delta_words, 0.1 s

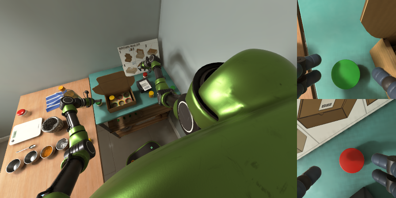R -37 740 760, -7 92 39, 99 11 -7, 65, tips 0 -42 145, 12 40 147, -12 40 146. L -455 763 430, 0 81 58, 100 0 0, 65, tips 0 42 145, 12 -41 147, -12 -41 147. Base. Camera 1654, 0 87 50, 100 0 0

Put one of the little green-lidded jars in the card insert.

R right 1 down 21 away 7 tipnear 1 cw 3 open 1t500500500i500500500m500500500 L right 0 tipaway 0 open 1t500501500i500499500m500499500
